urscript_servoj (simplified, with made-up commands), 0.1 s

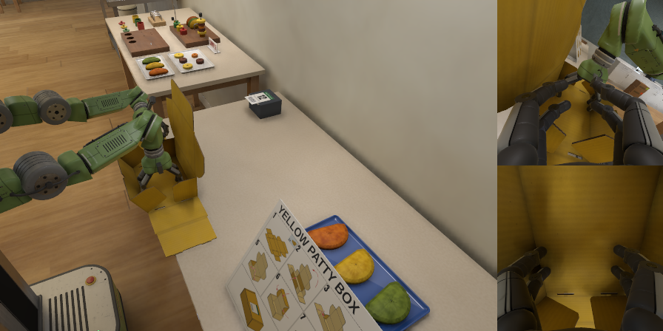R joints -20 -1 74 24 41 -119 60, 524 -34 817, 0 1 -100, 100 1 0, 100, tips 18 -58 147, 18 58 146, -18 59 146, -18 -58 147. L joints 18 9 54 19 128 -133 66, 553 103 930, 3 -99 -15, -88 -10 46, 36, tips 18 26 147, 18 -26 147, -18 -22 146, -18 26 147. Torso joints 669. Base. Camera 428 -913 1618, 33 69 -65, 90 -44 0
right: servoj([-0.3484, -0.0256, 1.2830, 0.4254, 0.7126, -2.0780, 1.0404])
right: rq_move(52)
right: set_thumb([0.018, -0.058, 0.147])
right: set_index([0.018, 0.058, 0.146])
right: set_middle([-0.018, 0.059, 0.146])
right: set_ring([-0.018, -0.058, 0.147])
left: servoj([0.3179, 0.1617, 0.9357, 0.3340, 2.2278, -2.3130, 1.1505])
left: rq_move(183)
left: set_thumb([0.018, 0.026, 0.147])
left: set_index([0.018, -0.026, 0.147])
left: set_middle([-0.018, -0.022, 0.146])
left: set_ring([-0.018, 0.026, 0.147])
set_torso([0.669])
set_base([0.000, 0.000, 0.0000])

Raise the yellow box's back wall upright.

right: servoj([-0.3404, -0.0199, 1.2572, 0.4212, 0.7158, -2.0544, 1.0289])
right: set_middle([-0.018, 0.057, 0.148])
right: set_ring([-0.018, -0.050, 0.148])
left: servoj([0.3196, 0.1738, 0.9001, 0.3187, 2.2314, -2.3233, 1.1285])
left: set_thumb([0.018, 0.026, 0.146])
left: set_middle([-0.018, -0.026, 0.146])
set_torso([0.668])
set_base([0.000, 0.000, 0.0001])
